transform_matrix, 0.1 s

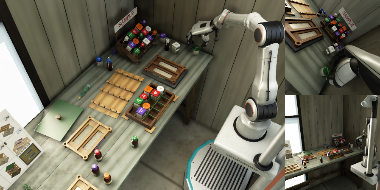R 564 -383 91, 4 -19 -98, 98 18 0, 46, tips 21 33 177, 34 100 178, 9 100 178, -14 57 94, -30 55 85. Base. Camera 104 950 1288, 35 -52 -78, -84 -55 -1
matrix: -0.178 0.983 0.040 0.564 0.964 0.182 -0.192 -0.383 -0.196 0.004 -0.981 0.091; gripper: 0.046; thumb: 0.021 0.033 0.177; index: 0.034 0.100 0.178; middle: 0.009 0.100 0.178; ring: -0.014 0.057 0.094; little: -0.030 0.055 0.085
base: 0.000 0.000 0.000

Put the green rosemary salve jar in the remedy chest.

matrix: -0.178 0.983 0.040 0.564 0.964 0.182 -0.192 -0.383 -0.196 0.004 -0.981 0.086; thumb: 0.021 0.032 0.176; ring: -0.014 0.056 0.093
